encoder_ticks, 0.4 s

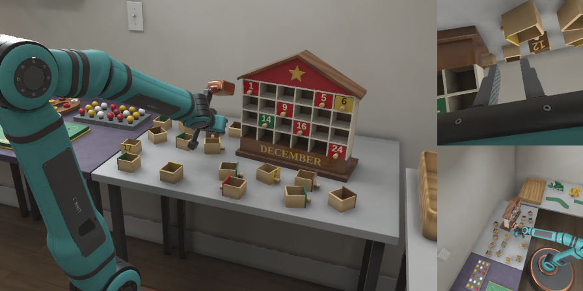R joints 4 -17 136 55 15 -64, 606 10 103, 78 16 -60, -21 98 -1, 30. Base. Camera -515 -685 671, 77 47 -43, 52 -85 1
2094,1853,3594,2671,2224,1323,30,0,0,2048

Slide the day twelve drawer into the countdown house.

2025,1977,3483,2528,2323,1398,30,0,0,2048
